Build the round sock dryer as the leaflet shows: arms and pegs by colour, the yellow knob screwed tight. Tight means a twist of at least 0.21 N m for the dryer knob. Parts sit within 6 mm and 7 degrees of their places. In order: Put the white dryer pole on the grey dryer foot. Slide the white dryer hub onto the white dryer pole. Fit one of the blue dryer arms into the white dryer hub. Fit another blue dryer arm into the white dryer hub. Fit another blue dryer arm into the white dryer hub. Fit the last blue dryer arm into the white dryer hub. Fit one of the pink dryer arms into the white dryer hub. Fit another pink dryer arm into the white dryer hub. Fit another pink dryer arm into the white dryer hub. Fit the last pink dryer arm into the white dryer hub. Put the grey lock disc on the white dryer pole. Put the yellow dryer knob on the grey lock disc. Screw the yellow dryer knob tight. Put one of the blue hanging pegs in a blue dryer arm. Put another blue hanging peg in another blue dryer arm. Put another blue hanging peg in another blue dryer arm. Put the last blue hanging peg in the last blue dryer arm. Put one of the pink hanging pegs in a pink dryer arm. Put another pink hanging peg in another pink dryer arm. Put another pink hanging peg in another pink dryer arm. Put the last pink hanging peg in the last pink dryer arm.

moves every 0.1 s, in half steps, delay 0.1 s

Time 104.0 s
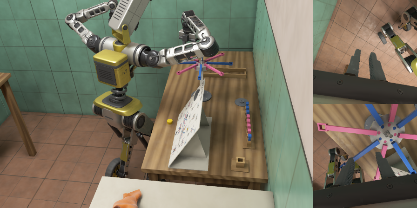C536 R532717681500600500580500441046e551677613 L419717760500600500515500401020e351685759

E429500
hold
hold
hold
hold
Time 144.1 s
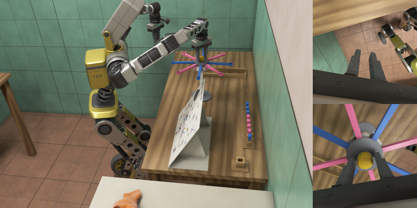C536 R550727676500600500425500433042e504675621 L485717728500600500437500422020e438685778

R500500500500384500500
R500500500500384500500
R500500500500384500500e502502500
R500500500500384500500
R500500502500384500500
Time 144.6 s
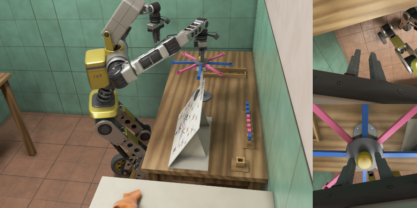C536 R550727676500600500524500403042e505676620 L485717728500600500437500422020e438685778

R500502500500384500500
R500500500500384500500
R500500500500384498500
R500500500500382500500
R500500500500382500500
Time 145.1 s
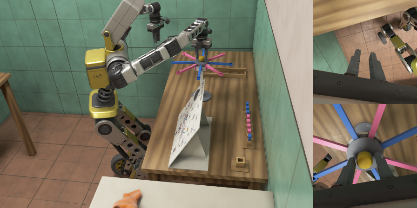C536 R550727676500600500597500477042e506679620 L485717728500600500437500422020e438685778

R500500500500384500500
R500500500500384500500
R502500500500384500500
R500500500500384500500
R500500500500384500500
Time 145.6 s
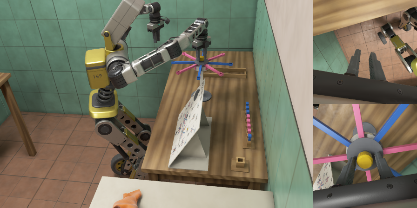C536 R550727676500600500565500576042e506681619 L485717728500600500437500422020e438685778

R500500500500384500500
R500502500500398500500
R500502500500420500500
R500500500500446500500
R500498500500472500500
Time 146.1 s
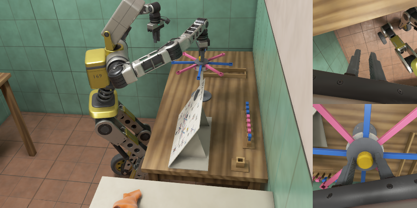C536 R550727676500600500481500598042e507682619 L485717728500600500437500422020e438685778

R500500500500490500460
R500500500500498498460
R500500500500500498460
R502500500500500500500
R502500500500516500500e496492503
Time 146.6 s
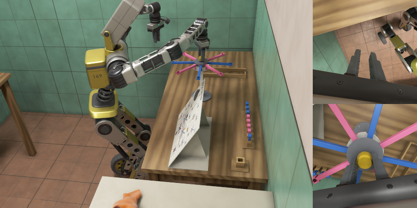C536 R550727676500600500473500596031e507682619 L485717728500600500437500422020e438685778

R500502500500544500500
R500502500500574500500
R500502500500598500500
R500502500500612500500
R500502500500616500500
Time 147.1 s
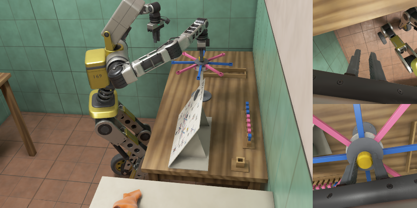C536 R550727676500600500533500594031e506680619 L485717728500600500437500422020e438685778

R500502500500616500500
R500502500500618500500
R500502500500618500500
R500502500500618500500
R500502500500616500500
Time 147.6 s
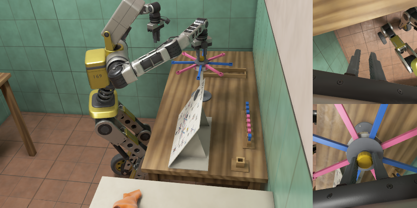C536 R550727676500600500600500503031e506679620 L485717728500600500437500422020e438685778

R500502500500616500500
R500502500500618500500e496490501
R500502500500618500500
R500502502500616500500
R500502502500616500500
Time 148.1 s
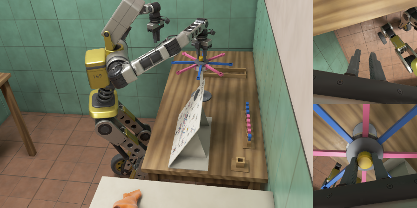C536 R550727676500600500557500418031e505677620 L485717728500600500437500422020e438685778

R502502500500618500500
R502502500502618500500
R500502500500618500500e492486501
R500502500500616498500
R502502500500616498500
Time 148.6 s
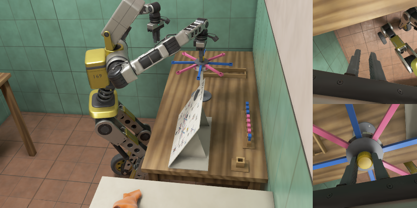C536 R550727676500600500453500412031e504675621 L485717728500600500437500422020e438685778

R502502500500618500500
R502502500500618500500
R500502500500616500500
R500502500500604500500
R500502500500582500500
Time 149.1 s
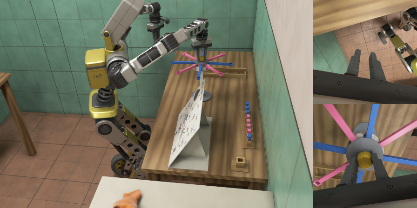C536 R550727676500600500400500499031e503673622 L485717728500600500437500422020e438685778

R500502500500552500500
R500502500500522500500
hold
hold
R502502500500500500511
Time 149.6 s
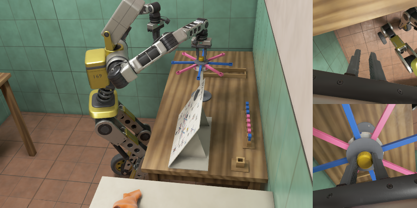C536 R550727676500600500405500531031e502672622 L485717728500600500437500422020e438685778

hold
hold
hold
R500498500500494500500
R500498500500470500500
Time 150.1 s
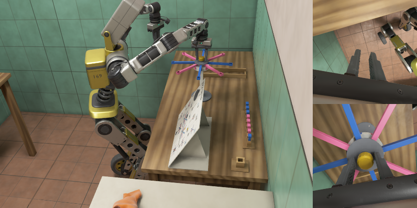C536 R550728676500600500405500531042e502673622 L485717728500600500437500422020e438685778

R500498500500442500500
R500500500500414498500
R500500500500394498500
R500500500500384500500
R500500500500384500500
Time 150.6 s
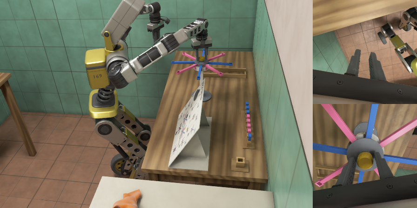C536 R550727676500600500413500451042e504674621 L485717728500600500437500422020e438685778

R500500500500384500500
R500500500500384500500
R500500500500384500500
R500500500500384498500
R500500500500384498500e502500500
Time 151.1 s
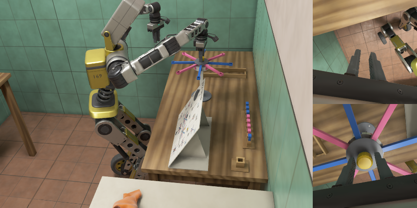C536 R550727676500600500492500400042e505677620 L485717728500600500437500422020e438685778

R500500500500384500500
R500500502500384500500
R500500500500384500500
R500500500500384500500
R500500500500384500500
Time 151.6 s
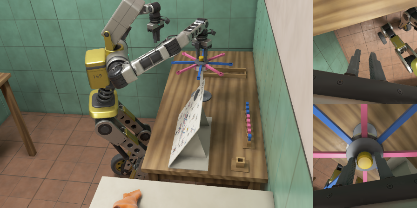C536 R550727676500600500585500447042e506678620 L485717728500600500437500422020e438685778

R500500500500384500500
R500500500500384500500
R500500500500384500500
R500500500500384498500
R500500500500384500500
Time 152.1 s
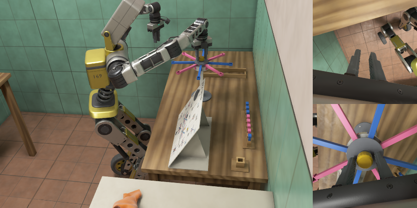C536 R550727676500600500587500550042e506680619 L485717728500600500437500422020e438685778

R500500500500384500500
R500502500500384500500
R500500500500388500500
R500500500500408500500
R500500500500432500500
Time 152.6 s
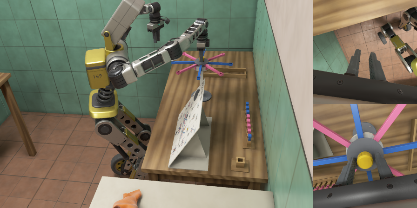C536 R550727676500600500499500600042e507682619 L485717728500600500437500422020e438685778

R500500500500460500500
R500500500500482500460
R500500500500494500460
R500500500500498500466
hold
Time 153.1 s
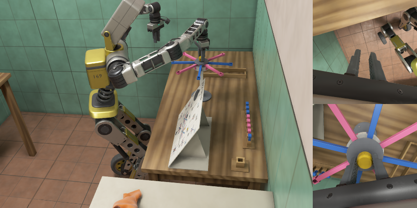C536 R550727676500600500473500596031e507682619 L485717728500600500437500422020e438685778

R500500500500504500500
R500502500500528500500
R500502500500554500500e498492500
R500502500500580500500
R500502500500598500500
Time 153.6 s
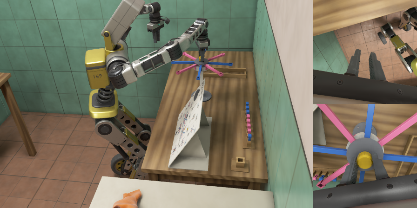C536 R550727676500600500509500600031e507681619 L485717728500600500437500422020e438685778

R500502500500606500500
R500502500500608500500
R500502500500608500500
R500502500500608500500
R500502500500608500500
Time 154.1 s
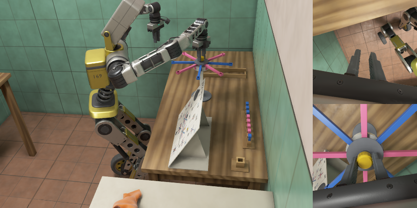C536 R550727676500600500584500554031e506680619 L485717728500600500437500422020e438685778

R500502500500608500500
R500502500500608500500
R500502500500608500500e496490503
R500502500500608500500
R500502500500608500500
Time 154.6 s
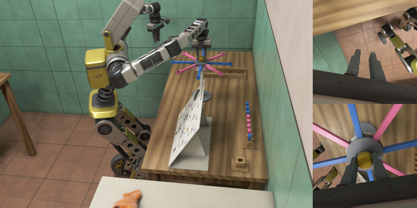C536 R550728676500600500591500458031e505678620 L485717728500600500437500422020e438685778

R500502500500608500500
R502502500500608500500
R502502500502608500500
R500502500502610500500
R500502500500610500500
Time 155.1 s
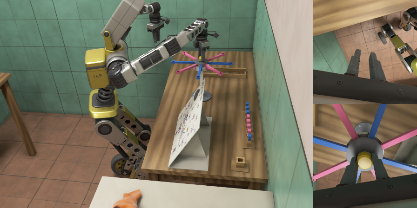C536 R550728676500600500503500400031e505677620 L485717728500600500437500422020e438685778

R500502502500604500500
R500502500500586500500e495490505
R502502500502564500500
R502502500500536500500
hold
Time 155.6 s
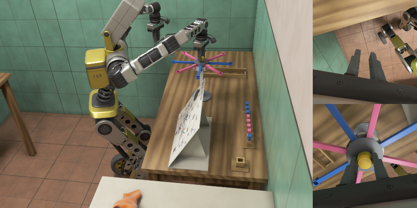C536 R550728676500600500441500420031e504675621 L485717728500600500437500422020e438685778

hold
R500502500500528500500
R500502500500554500500
R502502500500564500500
R502502500500560500500
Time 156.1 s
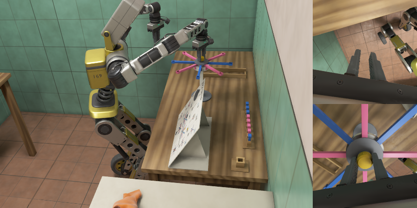C536 R550728677500600500422500438031e504674621 L485717728500600500437500422020e438685778

R500502500500540500500
R500502500
hold
hold
R500500500500496500500
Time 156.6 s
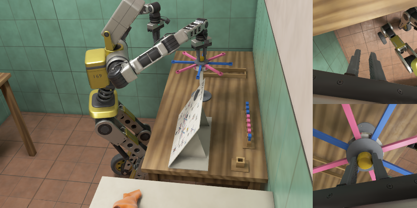C536 R550728676500600500410500456030e503674621 L485717728500600500437500422020e438685778

R500500500500490500500
hold
R500500500500496500500
hold
hold
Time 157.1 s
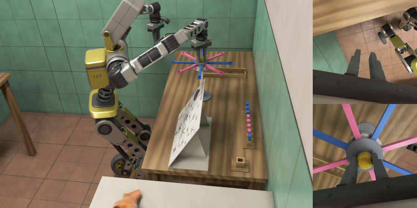C536 R550728676500600500412500452030e503674621 L485717728500600500437500422020e438685778

hold
R500500500500500500512
hold
hold
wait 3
R500478500
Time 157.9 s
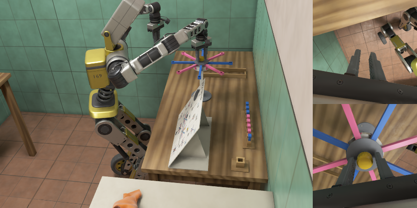C536 R550728676500600500412500452042e503674621 L485717728500600500437500422020e438685778

R500456500
R500450500
R500458500
R500474500
hold
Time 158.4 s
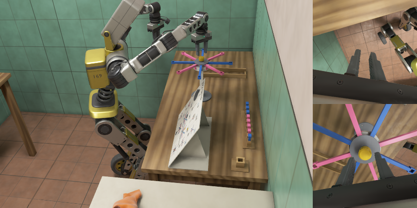C536 R550717676500600500412500452042e501672624 L485717728500600500437500422020e438685778

hold
hold
B501500504
B504500515
B508500530
R501500504 B512501545
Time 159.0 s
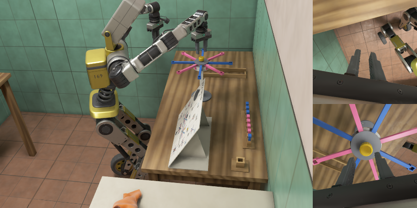C536 R550717682500600500414500448042e504672628 L483717731500600500440500420020e434685779

R501500504500498500500 L498500502 B515501557
B517501566
B518501570
R498500500 B518501570
B518501566
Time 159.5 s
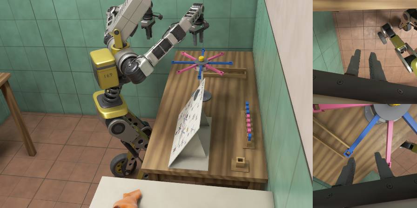C536 R546717719500600500432500427042e515672652 L469717749500600500464500407020e411685781

R500500500 B516501559
B512501548
B508500534
R500498498 L500500498 B505500518
R503500497
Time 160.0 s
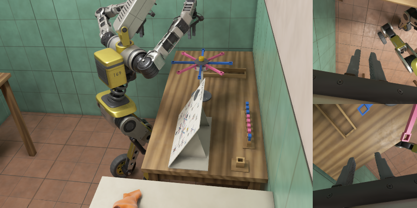C536 R541717737500600500442500418042e520672668 L460717755500600500477500403020e396685780

hold
L500500500
hold
R500500500
hold
hold
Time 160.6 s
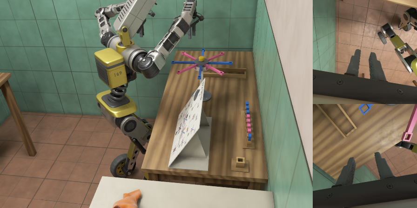C536 R541717736500600500442500418042e520672668 L461717755500600500477500403020e396685780

R511498482500504500500
R524494459500508500500
R542488433500512500500
R553486413500518500500
R561484401500522500500
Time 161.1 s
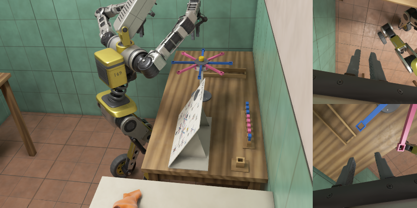C536 R551715720501600500433501426042e529666654 L461717755500600500477500403020e396685780

R562484397500524500492
R563488395499526502500
R562492397499528502500
R562500397498528499500
R562508397498530499500
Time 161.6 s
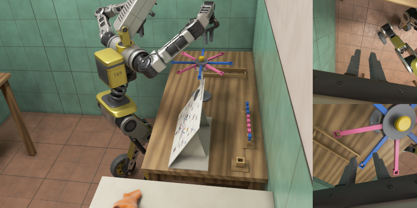C536 R566713695500600500418500443034e538662629 L461717755500600500477500403020e396685780

R562518397500530500500e511504422
R562528399499530502500
R559538400499530502500e516530428
R558548404498532499500e517540432
R558554406498532499500e513542437
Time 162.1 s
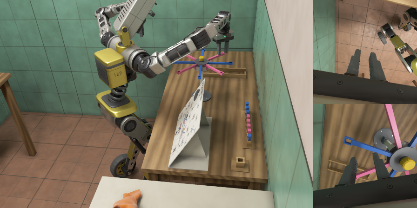C536 R583721668500600500405500469034e541668608 L461717755500600500477500403020e396685780

R555558409500530500500e512548443
R554564411500530500500
R553570415500530500500
R550574418500528500500e506548462
R548578418498526499500e508550471
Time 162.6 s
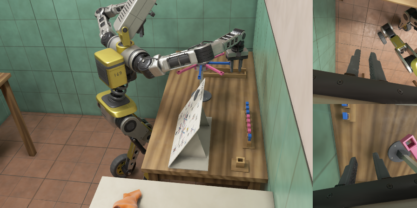C536 R597739644499600500400499496034e544681595 L461717755500600500477500403020e396685780

R547582422498526499500
R543586429501524498500
R538588440501520498500
R530588452500516500500
R518572472500510500500
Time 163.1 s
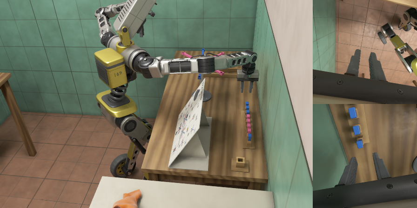C536 R608763626499600500401499517034e546693593 L461717755500600500477500403020e396685780

R508550488
R501524496
R501508498
R500500500
hold
hold
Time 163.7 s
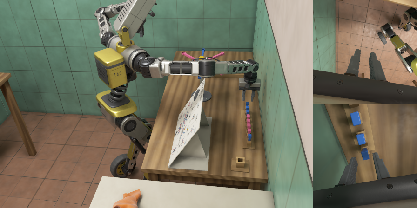C536 R609770624500600500402500518034e546696594 L461717755500600500477500403020e396685780

hold
R499514502
R499528504498498499500
R501532504
R502528501
R500518500
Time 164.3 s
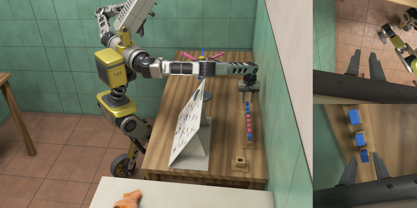C536 R609775625500600499402500517034e547699595 L461717755500600500477500403020e396685780

R500508500501500498466
R500500500
hold
hold
hold
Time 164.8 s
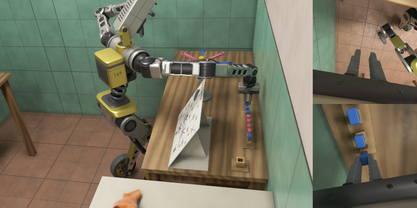C536 R609777625501600500402501517015e547699595 L461717755500600500477500403020e396685780

hold
R500480500
R500458500
R500438500502498501500
R498428501499494502500
R489414511499476502500
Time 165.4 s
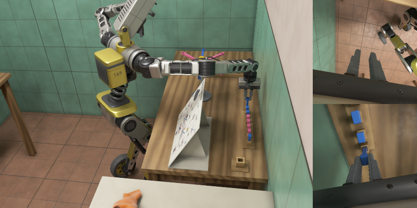C536 R608762625500600500401500513015e546694593 L461717755500600500477500403020e396685780

R479404523500456500500
R470398533500440500500e488454490
R464398540499432502500
R460400545499426502500
R459402549500422500500
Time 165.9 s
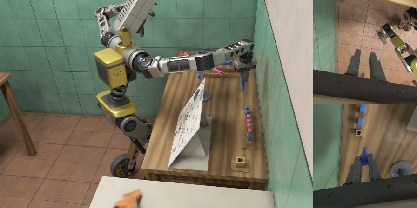C536 R600737634500600500408500461015e543683590 L461717755500600500477500403020e396685780

R461406558500420500500
R465412567500420500500
R472424579500424500500
R479440590500430500500
R488462594500440500500
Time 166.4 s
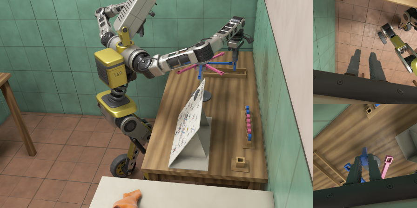C536 R592715653500600500457500410015e543674602 L461717755500600500477500403020e396685780

R495482590500452500500
R499500568500470500500
R500508544500486500500
R501508519e500496516
hold
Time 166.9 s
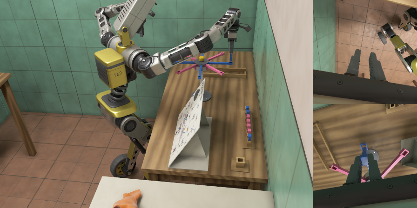C536 R591714669500600500481500402015e544673616 L461717755500600500477500403020e396685780

R500500500
hold
hold
R502504499500498500500
R502510499
R502516501500498500500
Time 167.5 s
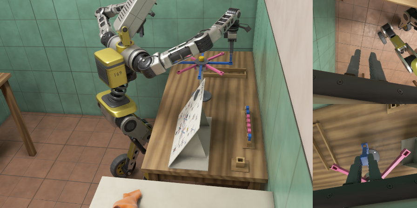C536 R591715669500600500482500402015e544673616 L461717755500600500477500403020e396685780

R500518500
R500526500
R501534498
R501538498
R500538500
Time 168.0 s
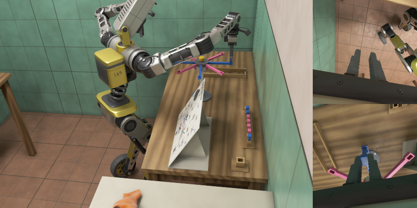C536 R592722669500600500482500402015e545676614 L461717755500600500477500403020e396685780

R500538500
R502536501
R500528500
R500520500
hold
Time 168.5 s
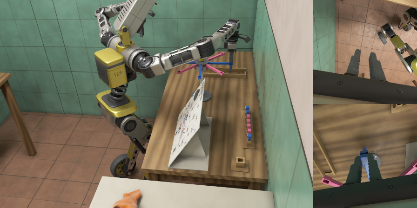C536 R592731669500600500482500402015e547679612 L461717755500600500477500403020e396685780

R500502500
hold
hold
R500500500500500500513
hold
hold
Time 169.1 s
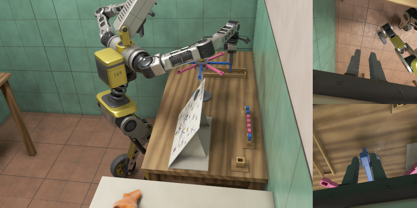C536 R592731669500600500482500402028e547679612 L461717755500600500477500403020e396685780

hold
hold
hold
R500478500500498500500
R501460496500494500500
R506456479500484500500
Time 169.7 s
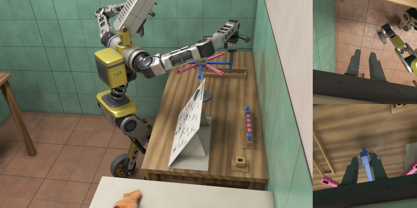C536 R592727668500600500484500401028e546678613 L461717755500600500477500403020e396685780

R512470456500474500506
R521494425500458500500
R528520402500442500500
R532544393500428500500
R532562395500420500500
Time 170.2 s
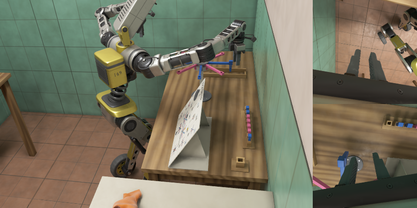C536 R599730645500600500536500407034e545681599 L461717755500600500477500403020e396685780

R528576402500416500500e491534442
R525586409500414500500
R524592415498416499500
R522598421498422499500
R519600431500430500500
